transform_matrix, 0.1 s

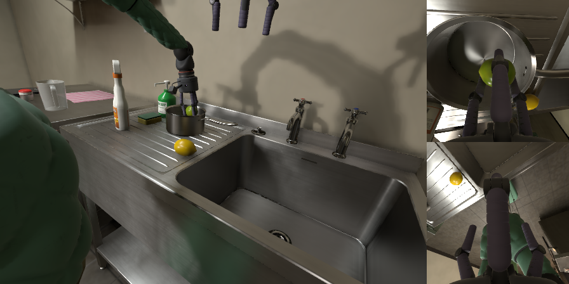R 458 -187 647, 0 0 -100, 0 -100 0, 102. L 734 155 363, 8 -15 -99, 50 -85 17, 46. Camera 79 -394 610, 77 50 -41, 57 -82 8
right matrix: 1.000 -0.001 -0.002 0.458 -0.001 -1.000 0.000 -0.187 -0.002 0.000 -1.000 0.647; gripper: 0.102
left matrix: 0.865 0.495 0.080 0.734 0.502 -0.852 -0.148 0.155 -0.005 0.168 -0.986 0.363; gripper: 0.046

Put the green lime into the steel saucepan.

right matrix: 1.000 0.000 -0.001 0.458 0.000 -1.000 -0.001 -0.188 -0.001 0.001 -1.000 0.647
left matrix: 0.864 0.495 0.086 0.739 0.503 -0.852 -0.147 0.148 0.000 0.170 -0.985 0.318; gripper: 0.042
